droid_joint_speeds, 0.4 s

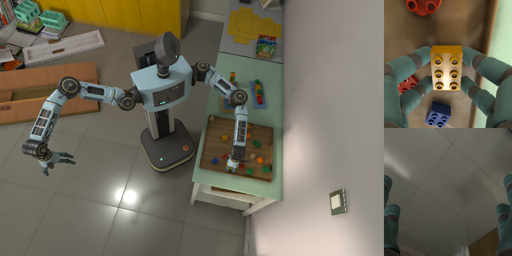R joints 32 131 -58 84 -54 79 50, 216 -672 228, 0 0 -100, 0 100 0, 112, tips 19 -66 131, 19 66 131, -19 66 131, -19 -66 131. L joints 85 28 -100 64 -89 77 -4, 582 186 34, 0 0 -100, 76 -65 0, 25, tips 18 19 130, 19 -22 131, -19 -22 131, -19 19 130. Torso joints 641. Base. Camera 844 -306 1358, -40 27 -88, 47 88 5

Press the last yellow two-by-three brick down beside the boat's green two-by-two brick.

[0.00, 0.00, -0.01, 0.01, 0.00, -0.01, 0.00, 0.00, 0.000, 0.000, 0.000, 0.000, 0.000, 0.000, 0.000, 0.000, 0.000, 0.000, 0.000, 0.000, 0.22, 0.67, -0.06, 0.74, 0.03, 0.07, 0.57, 0.91, 0.000, -0.004, -0.001, 0.000, 0.003, -0.003, 0.000, 0.004, -0.004, 0.000, -0.004, -0.004, 0.003, 0.000, 0.000, 0.000]
